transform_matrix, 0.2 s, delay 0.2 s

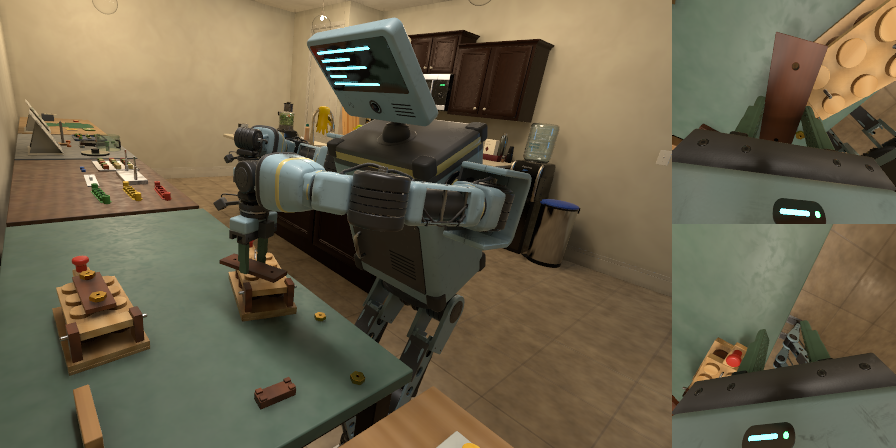R 271 -458 172, 0 0 -100, -82 -58 0, 45. L 453 -74 140, 0 0 -100, -92 -38 -1, 51. Base. Camera 831 620 512, -64 -71 -31, -76 64 10
right matrix: 0.576 -0.817 -0.002 0.271 -0.817 -0.576 -0.001 -0.458 0.000 0.002 -1.000 0.172; gripper: 0.045
left matrix: 0.380 -0.925 0.005 0.453 -0.925 -0.380 0.002 -0.074 0.000 -0.005 -1.000 0.140; gripper: 0.051
base: 0.000 0.000 0.000

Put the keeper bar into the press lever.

right matrix: 0.576 -0.817 -0.001 0.271 -0.817 -0.576 -0.001 -0.458 0.000 0.002 -1.000 0.172
left matrix: 0.092 -0.996 0.000 0.422 -0.996 -0.092 -0.003 -0.116 0.003 0.000 -1.000 0.147; gripper: 0.041
